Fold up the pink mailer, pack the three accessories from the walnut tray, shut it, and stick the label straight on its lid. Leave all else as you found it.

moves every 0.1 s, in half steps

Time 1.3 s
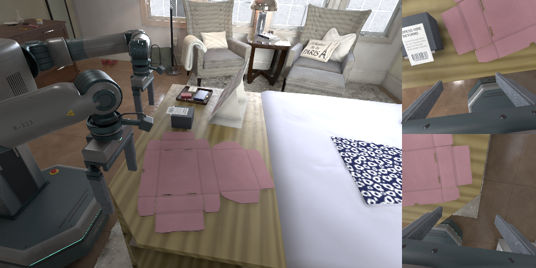C536 R452616344500600500484500401128e380561301 L443630464500600500484500401128e419574545

R498498500 L498498500
B504500503
B514500510
B526501520
B537502529
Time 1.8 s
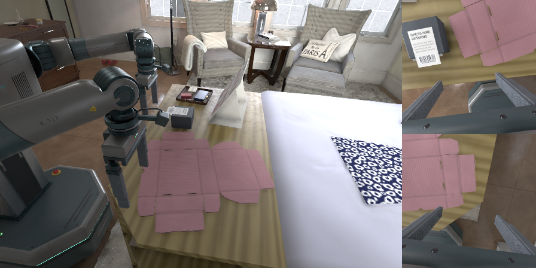C536 R463616349500600500488500401128e390561303 L449630469500600500488500401128e421574548

B545502534
B547502535
B544502533
R494494501 B537502529
B527501522
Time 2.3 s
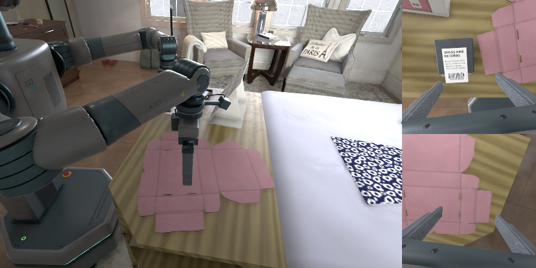C536 R495616369499600500500500400128e429561313 L467630486500600500500500400128e430574560

B516501514
hold
hold
hold
hold
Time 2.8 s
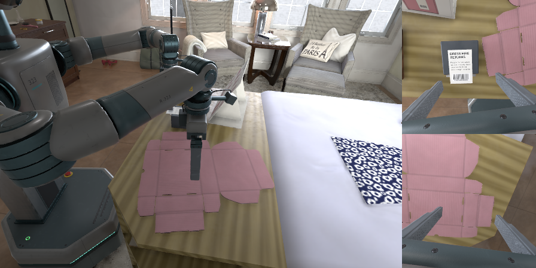C536 R499615371500600500502500400128e436562315 L469629488500600500502500400128e433574561

hold
hold
hold
hold
R522538476500496500460 L534516479500500500471
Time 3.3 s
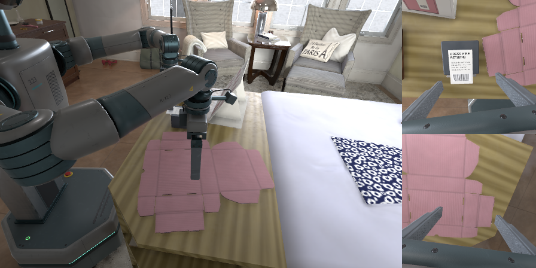C536 R499615371500600500502500400125e436562316 L469630488500600500502500400125e433574561

R541574454500494500460 L565528460500500500460
R555602438500492500460 L589540444500500500460
R556606436500490500460 L592542441500500500460
R549606442500490500460e506546502 L589542442500500500464
R546610447501488498460e507544504 L586546445501500498470
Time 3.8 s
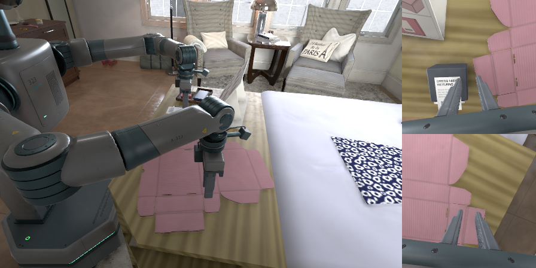C536 R510637358499600500509500400016e437573315 L488638476499600500502500400020e442578546

R541616454501488498470e512546510 L586554447
R535614461500488500500 L581564450501500498482
R522580476500492500500 L573576454
R510540488 L562580461e519536445
R503510497499498497500 L541558475e509522471
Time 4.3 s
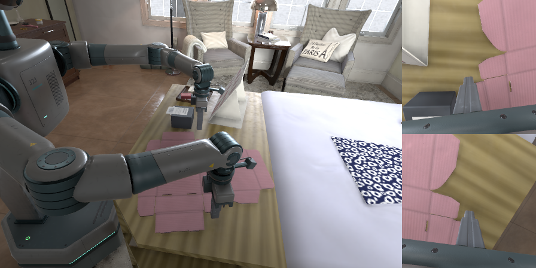C536 R515655352499600500516501401000e439582317 L504653466498600500502500400000e449586529

L521528488
hold
hold
hold
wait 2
R504506499 L503504499
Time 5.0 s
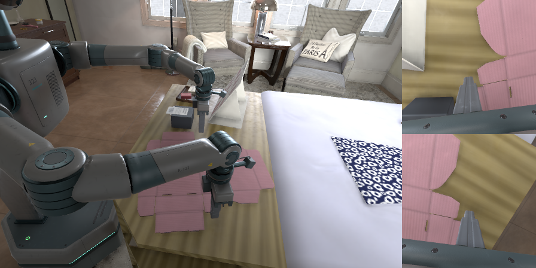C536 R515655352500600500516500401000e439582317 L505655465500600500502500400000e450587527

R507508498 L505506497
hold
hold
hold
hold
R500520506 L502518494
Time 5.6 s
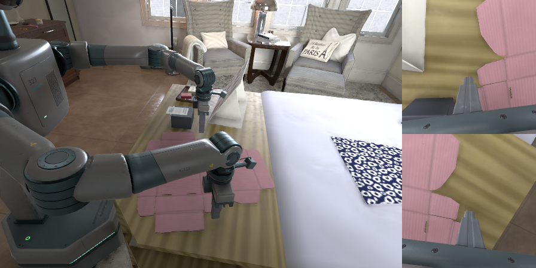C536 R516655352500600500516500401000e439583317 L506655465500600500502500400000e450587526

R500534513 L501534490
R500544515 L501544490
R501540509 L502540492
R501528504 L504526495
L501514496
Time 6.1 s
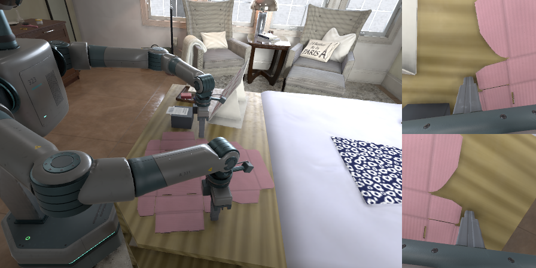C536 R516661354500600500516500401000e440586318 L506661464500600500502500400000e450591525

hold
hold
R501510504 L502508492
R499506510502500501500 L502504488
R499504516 L503504482
R498504518503500499500 L502502480499500497500
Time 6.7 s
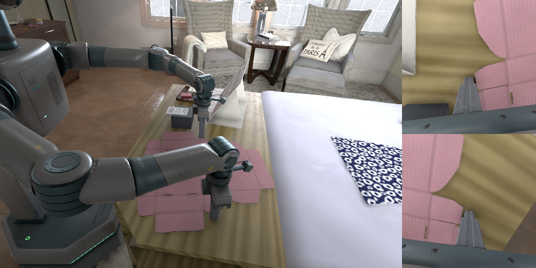C536 R515661355500600500516500401000e440586319 L506661462500600500502500400000e451591524

R500502515503500484500 L503502484501500484500
R502500507506500468500 L503500490501500469500
R503500505509500459500 L502498492500500458500
R503498505509500457500e438498424 L502498492499502456500
R502498507510498455500 L502496492497502455500
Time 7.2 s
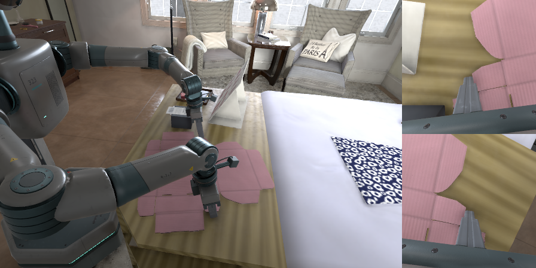C536 R515660356523597502515499401000e431586307 L506660461523597502502501400000e448591531

R502496507509500459500 L500494492499500458500
R500490508507514471500 L499490489499486470500e490498524
R499482510507526485500 L498484487498474485500e501492496
R498468518514522496500 L502472482499476496500e506482487
R499458529523512501500 L503464478e505480489
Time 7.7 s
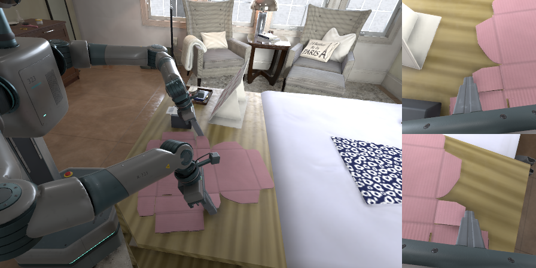C536 R515656358542591502503501400000e424586300 L506657460542591507514501401000e448590533

R498452547534504504500 L503470478e503480497
R496454566542500505500 L503482482
R495468578547498504500 L502496488
R495484582545498504500 L503500490498500499500
R495496582530500503500e513506512 L503492490
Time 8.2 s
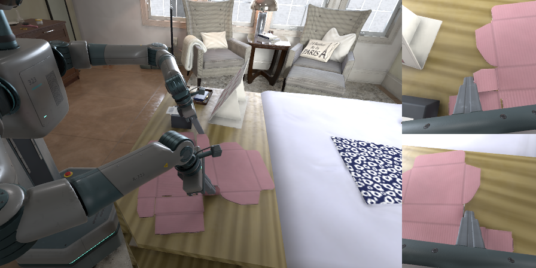C536 R514647372540587528501530405000e422587298 L506652458541591507516500401000e449587530

R494512586 L503486484496500499500
R495538584 L505480470484500499500
R496558572 L506476454469500499500
R497560549 L508476435459500498500
R499548529 L507484425457500497500
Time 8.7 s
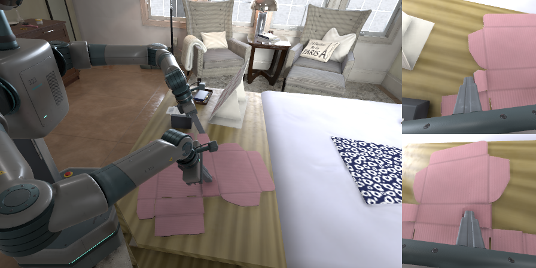C536 R512654389539586533501536407000e428592304 L507647450543590493516484402000e448588532

R501530511 L510500415461500496500e493536510
L512518409470500497500e499538491
L510542413482500497500e505540470
L509564425e506544460
L506570445e504540468
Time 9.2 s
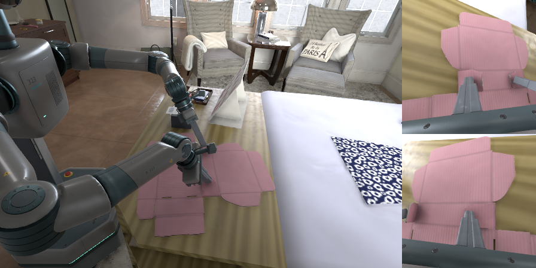C536 R512657390540585534501536407000e429593305 L508651431545586475515465408000e449597526

R502508501497498501500 L506560466501502503500
R504488495488494511500 L505512491508506513500
R504464489479488521500 L501462509518512524500
R506434468472484529500 L501426530523516532500
R505416451470482530500 L496408545525518535500
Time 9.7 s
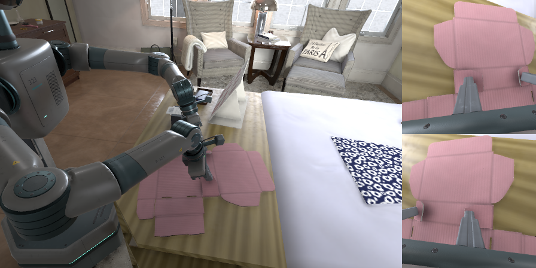C536 R513651388529592526504526403000e434587310 L509651430533592480514475404000e452593518

R505414443468482530500 L496412553525518535500
R498428445470484530500e537426557 L489428549525516533500
R466462448476486524500e514448523 L458462541521514527500
R431496447482490517500e482470478 L422496534515510519500
R404516445486494512500 L396516532512506514500e488496559
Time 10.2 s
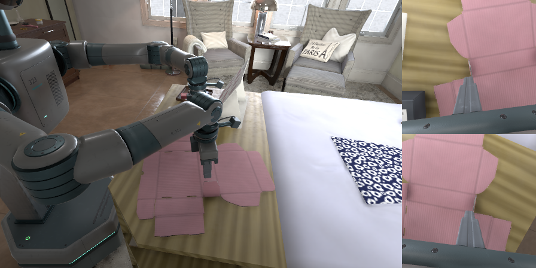C536 R507638376507599508512507401000e438574316 L502638440509599494505493400000e453580515

R398522445488494511500 L389524533510506514500
R400528444491494510500 L391528535508504513500
R403536442491496510500 L394536536507504511500
R408546440 L400544540
R412552439e439514439 L403552541
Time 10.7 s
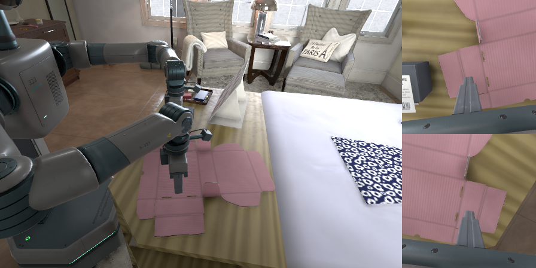C536 R484644364501600500515500401000e426576301 L477643449501600500502500400000e450583527

R418556439e430516434 L409556545
R421556438e431518441 L409558545
R421558438e429520444 L411558543
R426556441e428516448 L416558541
R452538460e452512466 L445538529
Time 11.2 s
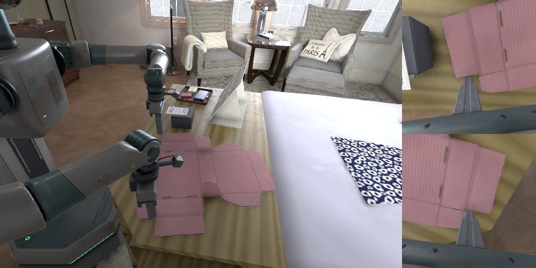C536 R466656350501600500515500401000e409581287 L456656459501600500502500400000e444591541

R477520480e479504487
L495506503501500503500
hold
R503504499
R503506499 L502504494
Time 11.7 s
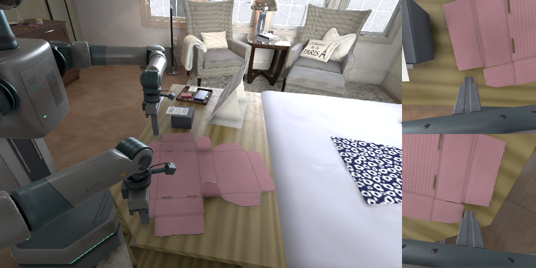C536 R463658348500600500515500401000e406582285 L452658461500600500502500400000e443593543

R502514494 L502514480499500502500
R500522492 L505524464
R501522496 L506524462
R501516504 L505516472
R500508513500498500500 L502506480
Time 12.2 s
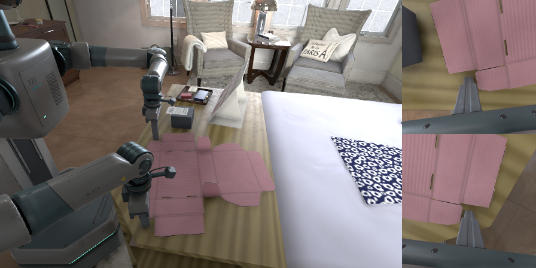C536 R463661347500600500515500401000e406583285 L453661455499600500502500400000e445595538

R499504516501498498500 L503502482501500498500
R501502511503500484500 L505502485501500484500
R503500505505500470500 L503500490499500468500
R501498504509500459500 L503498490499500458500e498490506
R503498505509498457500 L503496490499502456500e501488503
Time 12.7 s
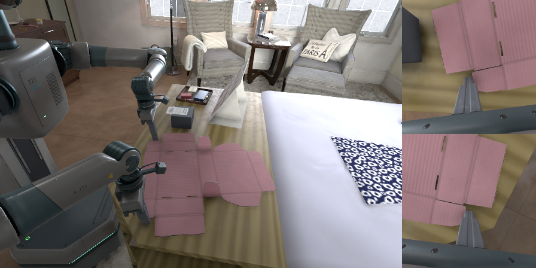C536 R462661349515599501515499401000e400584282 L453660454516599501503501400000e446594536

R502498507510498455500 L503496490499502456500
R502496507509500457500 L502496492499500458500
R500490508508514469500 L500490492499486470500
R496482511507526485500 L499482489498474485500e513480464
R498470518513522498500 L501472484499476496500e516452467
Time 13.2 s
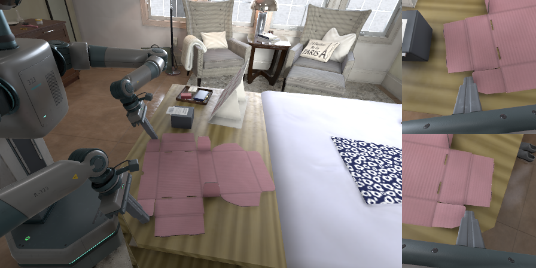C536 R462658349542591502507499400000e389586277 L453658453541591505510501401000e449593530

R499458529522512503500 L503464478e513444473
R495452549535502502500 L502470480
R494454565543500503500 L502482482
R493468577547498504500 L502494488
R496482580544500505500 L503498490498500499500
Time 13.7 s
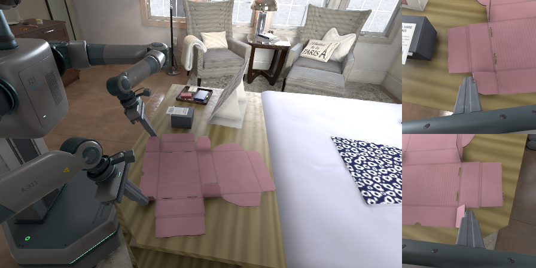C536 R461648360541589522502524403000e385584275 L453652450541591507516501401000e451586524

R495496584530500503500e525500508 L503494490
R495512589e561504525 L503488484496500499500
R495538584e580512538 L505480470484500499500
R496558572 L506474454469500499500
R497558549 L507476437459500498500
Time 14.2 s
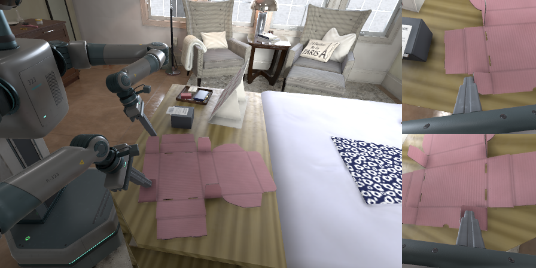C536 R460652379539586533501536407000e396587280 L454648445542591499516491402000e451585525

R497548529 L509482425455500496500
R498528512 L510498413461500496500
R501516503 L510518409470500497500
L510542413e504568461
L509560425e503566451
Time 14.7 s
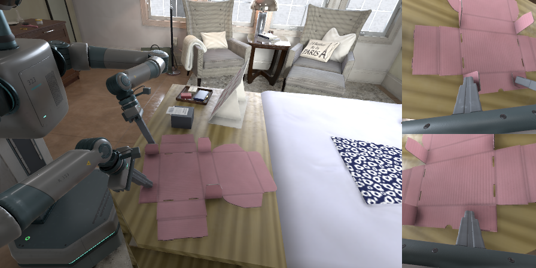C536 R459657383540585534501536407000e400590282 L455649427544586475515465407000e450596523

L506570445498500499500e499558462
R501508498497498503500 L504560466500502500500
R502488494488494511500 L501512490505516504500
R504464487478488523500 L501458509512528508500
R508434469472484529500 L502424528517538512500
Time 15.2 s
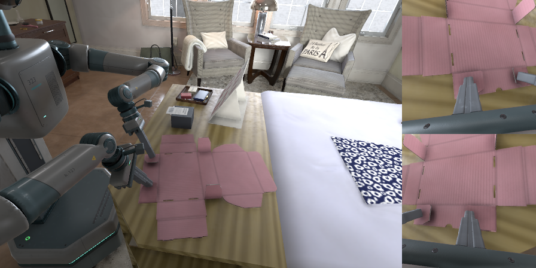C536 R460654382534590529502530405000e404587284 L456655420540588474509468406000e451600518

R505416451470482530500 L498412546519540512500
R503416444468482530500 L496414553519542512500
R508428442468482530500 L500428548519540512510
R531458434473486525500e537462528 L531462516521540513500e497440518
R556488421479490521500e527474521 L565496480521538513519
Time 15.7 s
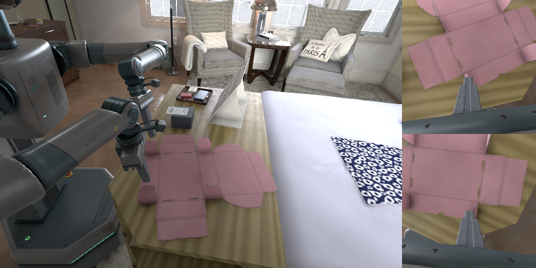C536 R462637371510599510511509401000e413574290 L457637430524594478480482404000e450581527

R572514411485492516500e522490517 L585520457519538512500
R575526408485492514500e522494517 L586530451520538510540
R568538410 L571540461518538510535
R563548413 L554548469518538510533
R556562413 L539558476518538510500
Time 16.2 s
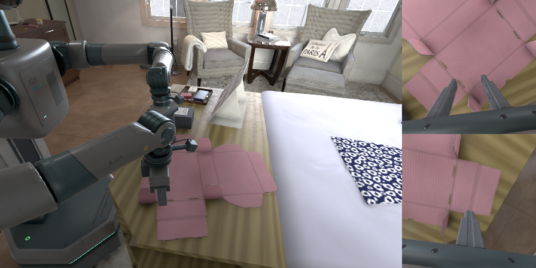C536 R477643351499600501516501401000e415575292 L473644421509599487453493412072e454581511

R552570414498500499500 L532564479518538508528
R550574415 L529568482518538508500
R546568420 L529564482518536510500
R532548445 L521544488513526506500
R517526472 L511522493
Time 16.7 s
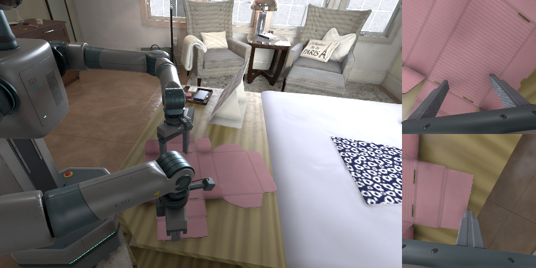C536 R487657333499600501516501401000e415582291 L479657417499600500430499428100e455587496

R504508493
Re498490499
hold
hold
hold
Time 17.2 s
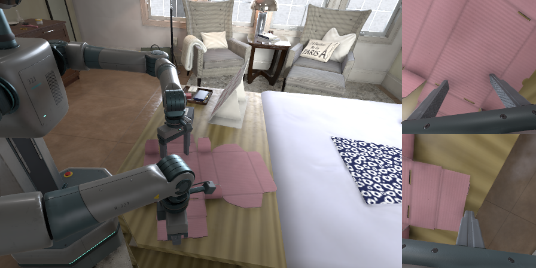C536 R488658332500600500516500401000e415581291 L480657417500600500429500429100e454587496

R503504499
R509510497500498500500 L502510492500498500500
R520522489500496500500 L506520481500494500500
R522528490500496500500 L507530477
R515524498 L507530485
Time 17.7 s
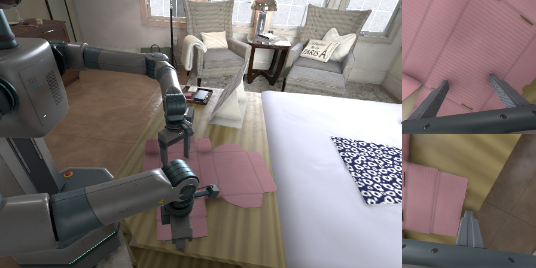C536 R490660331500600500518500402000e416583292 L480660415500600500431500428100e454589493

R505512510500498500500 L504526495
R501506517 L501526498
R502504515502500492500 L503528499
R501504509505500476500
R503500505508500463500
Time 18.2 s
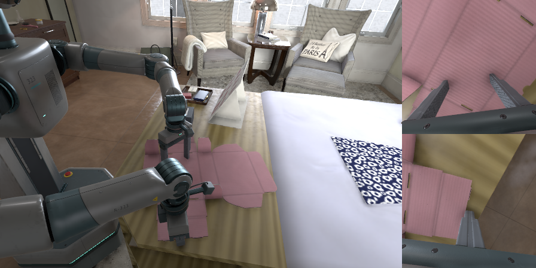C536 R490661333509600501518499402000e415583291 L480660414500600500431500427100e454589493

R503496505509498457500
R503496505511498457500
R502496507511498457500
R500492506509508465500
R498486508507522479500
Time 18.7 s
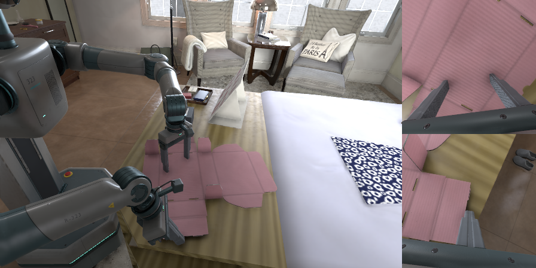C536 R490659334541591505514499401000e398586281 L481660414500600500431500427099e454589493

R500476508504526493500e495486496
R499468510e504482501
R500460515e506478502
R498454520
R499446531
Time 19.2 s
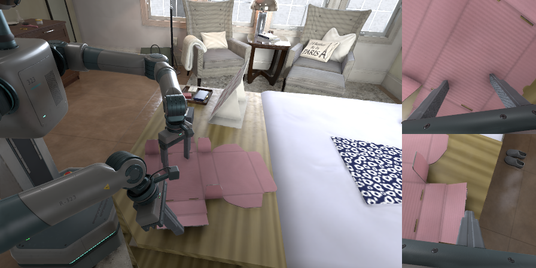C536 R490649336543590501505499400000e397583280 L481660414500600500431500427099e454590493

R497438543
R495434561502500501500
R493434582
R492444598506500502500e551466531
R491456610512500502500e553472533
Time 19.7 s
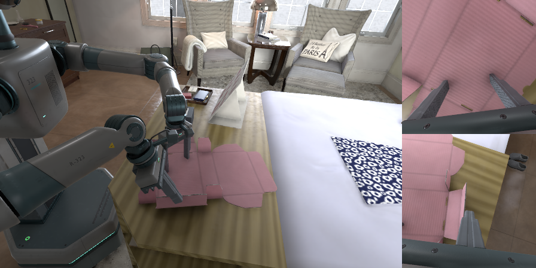C536 R488634353542591503504501400000e405578285 L481660414500600500431500427099e454590493

R492458606518500502500e545474531
R492448594522500503500e534474525
R494464572517498507519 L501506498500508500500
R496508547501492517500 L498468499498522499500
R499554531486490525522 L487430507496536499500e503448537
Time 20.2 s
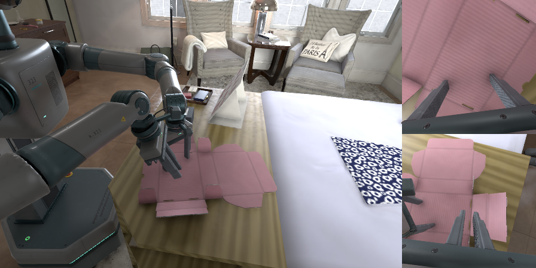C536 R486628370535593511506509401033e414573291 L480658414500600500426500433100e454589493

R498574520479488527500 L476400516494544498500
R499584516480490529540 L460408527496544499500
R504596514486492531540e560516556 L449430535496544499500
R511606512491496535540 L440456538496544499497
R512610508495498536540 L437480541496544499500
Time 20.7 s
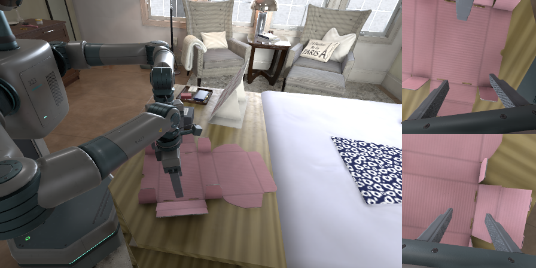C536 R487648374511599501512500401095e428577303 L469640422502600495407500463097e454578505

R511588505497500530540 L434496544498544499500
R508554502498500518518 L431506546498544499500
L443508537497536501500
L466506521
hold
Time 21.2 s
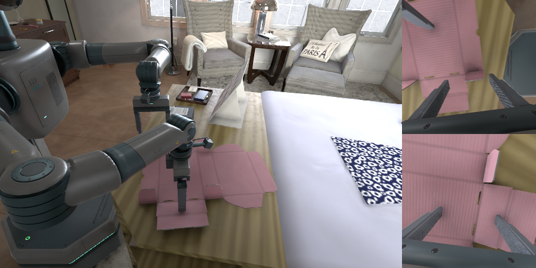C536 R488657375500600500512500401128e434582310 L457640430501600493401500488097e453579517

hold
hold
hold
hold
R503516497e504496501 L503534497e499510510
R503528497e501504503 L508556496
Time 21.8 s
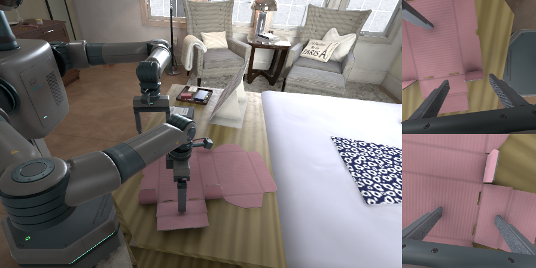C536 R488657375500600500512500401128e434582310 L457641430501600493401500488097e453580517

R503536497 L527540500
R503534499 L553502504501500498500
R503526499 L575474507
R501530498 L587476508
L596496509
